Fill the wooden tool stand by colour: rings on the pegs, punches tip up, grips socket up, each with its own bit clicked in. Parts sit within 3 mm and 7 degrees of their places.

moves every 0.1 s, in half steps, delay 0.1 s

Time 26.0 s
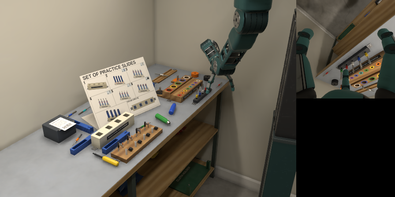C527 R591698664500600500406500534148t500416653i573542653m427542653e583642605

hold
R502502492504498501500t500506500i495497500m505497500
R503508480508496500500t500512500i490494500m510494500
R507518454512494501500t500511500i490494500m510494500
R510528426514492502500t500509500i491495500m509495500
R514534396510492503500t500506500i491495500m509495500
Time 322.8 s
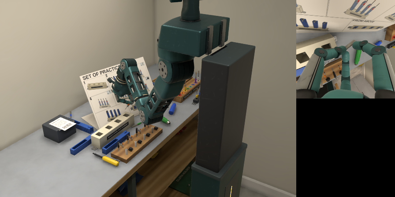C527 R471700626522590538592468521012t500493650i523513653m492505650e496679560

R619552514507486510500
R611558504505488512500
R587560495503494511500
R556554493502498509500
R527534493501500504500
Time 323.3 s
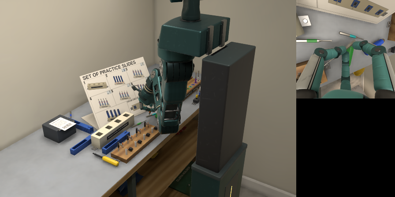C527 R497714628509590543593477529012t500493650i523513653m492505650e514687551

R507512498
hold
hold
R500514500
R500530500
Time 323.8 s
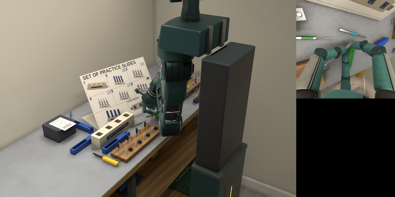C527 R499717628508590544593477529012t500493650i523513653m492505650e516688548

R498538499
R498532499499498502500
R498524499
R500516500
R500508500
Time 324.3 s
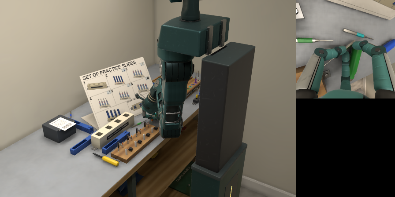C527 R499724628507590543593478530012t500493650i523513653m492505650e516689546

hold
hold
hold
Rt500495499m496502500
hold
Rt500495499m496502500
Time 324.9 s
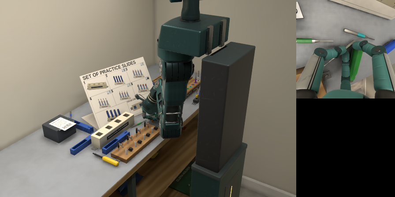C527 R499725628507590543593478530013t500492649i523513653m492505650e516689545

Rt500491502m496502500
Rt500491503m495503501
Rt500493503m493504502
hold
hold
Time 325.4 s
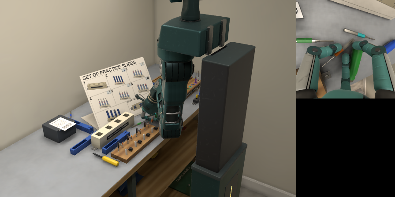C527 R499725628507590543593478530027t500480651i523513653m484509651e516689545

hold
R500490500t500482494i510506492m485509493
R500476500t500486489i505503485m490506486
R500456500t500493486i503502486m493504486
R497438503502496499500t500504490i496498491m502499491
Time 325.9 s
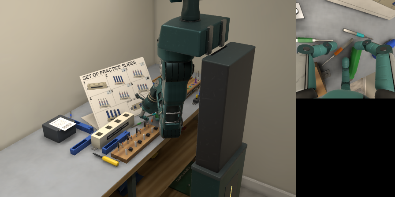C527 R499723628507590543593478530047t500467646i528516645m474515645e516689546

R484416519517478490500t500506495i493496497m507496497
R468402535533460480500i495497499m510494499
R451396551541452478500t500504500i495497500m504497500
R440398560545452481500t500505500i496497500m504498500
R433402562545452481500t500506500i496498500
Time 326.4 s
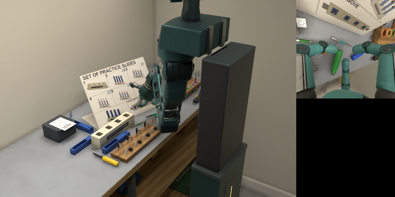C527 R495704633505582558584465542034t500472636i522513636m480511637e513686553

R426402558545454481500
R420402550543454481500t500501500i499500500
R415404543541454480500t500503498i494497497m506496497
R409406535539452478500t500501500i499500500m501500500
R405408528539452478500t500503499i496498498m504498498
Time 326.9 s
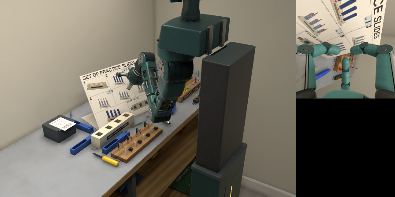C527 R473675649484552584551431552023t500479636i517510636m484509636e505679564

R399410520538452475500t500500501i502501501m498501501
R397414513536450475500m498501501
R391420503535448472500
R388426494535448470500
R382432484534446468500
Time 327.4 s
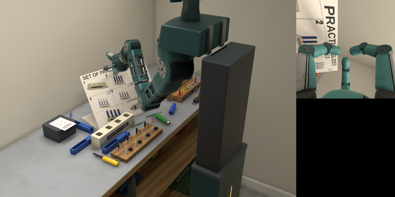C527 R446652654455530584512409539022t500480636i516510636m484509636e493668573

R380438475532444465500
R381450465531444463500
R383458457530444460500
R385466449528442460500
R389470444527442462500
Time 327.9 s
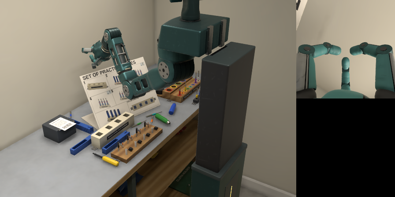C527 R418639648430527566474404511022t500480637i517510636m483510636e477655577

R391472445531442463500
R392472447534442466500
R397476446538444467500
R403484446538444467500
R409494446539446465500
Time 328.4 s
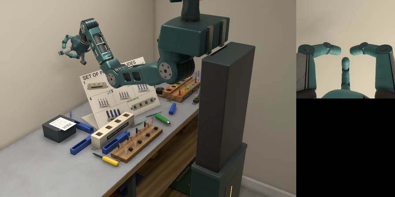C527 R387631632414541531449423461022t500480637i517510636m483510636e461639574

R416502450536448466500
R432514460529458471500
R451520476520470479500
R476518489511484489500
R492508498
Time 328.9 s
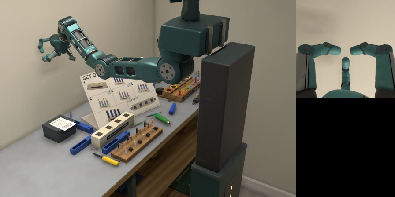C527 R368632621419557512455451425022t500480637i517510636m483510636e451626568

hold
hold
hold
hold
R500502500
R502508501e502512501
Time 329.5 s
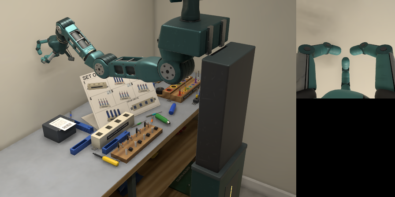C527 R366634620420559510457455421022t500480637i517510636m483510636e451626567

R502518501e500522500
R500530500e500530500
R500538500e500538500
R500546500e502546501
R500556500e502554499
